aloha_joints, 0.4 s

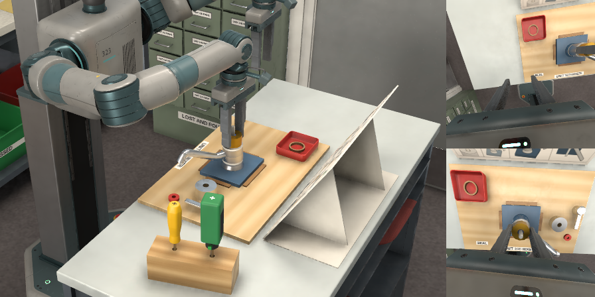R joints 108 27 -92 105 -73 92 -96, 553 -82 110, 0 0 -100, -10 -100 0, 47. L joints 119 38 -89 111 -62 99 -104, 500 168 210, 0 0 -100, 1 -100 0, 58. Torso joints 596. Camera 1344 -1508 1150, -42 72 -55, 86 51 1
[2.079, 0.669, -1.561, 1.937, -1.081, 1.722, -1.819, 0.46, 1.879, 0.474, -1.600, 1.837, -1.282, 1.602, -1.682, 0.36, 0.596]

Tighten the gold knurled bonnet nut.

[2.080, 0.668, -1.561, 1.937, -1.081, 1.722, -1.818, 0.46, 1.963, 0.468, -1.713, 1.837, -1.230, 1.518, -0.629, 0.29, 0.595]
